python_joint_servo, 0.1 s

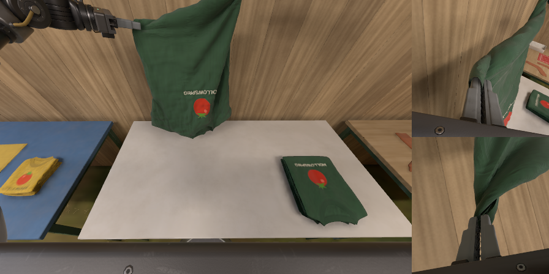R joints 134 22 -108 67 -43 10 -54, 750 -137 768, 82 40 -42, -44 90 2, 4. L joints 106 42 -87 61 -32 41 -98, 752 248 637, 49 -84 -23, -87 -50 -1, 3. Torso joints 865. Base. Head 0 50. Camera 129 0 757, 64 0 -77, 0 -100 0
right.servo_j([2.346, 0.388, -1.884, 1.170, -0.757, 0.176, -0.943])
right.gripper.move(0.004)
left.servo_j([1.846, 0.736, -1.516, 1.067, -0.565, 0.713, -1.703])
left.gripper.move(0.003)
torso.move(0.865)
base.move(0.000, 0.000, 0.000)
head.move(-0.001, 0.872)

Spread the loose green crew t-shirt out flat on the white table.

right.servo_j([2.267, 0.311, -1.901, 1.017, -0.697, 0.101, -0.941])
right.gripper.move(0.000)
left.servo_j([1.813, 0.636, -1.524, 0.910, -0.508, 0.649, -1.701])
left.gripper.move(0.000)
